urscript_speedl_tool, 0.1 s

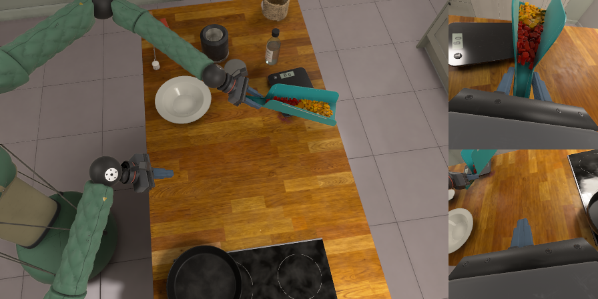R -199 1045 403, 74 64 21, 27 0 -96, 0. L 110 1165 752, 82 55 -18, -21 -2 -98, 37. Camera 1240, -2 91 42, 100 2 0

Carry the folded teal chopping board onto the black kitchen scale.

speedl(in_tool([0.000, 0.000, 0.000, 0.00, 0.00, 0.00]), a=5) # right
rq_move(255) # right
speedl(in_tool([-0.010, -0.078, 0.029, 0.53, -0.03, -0.32]), a=5) # left
rq_move(190) # left
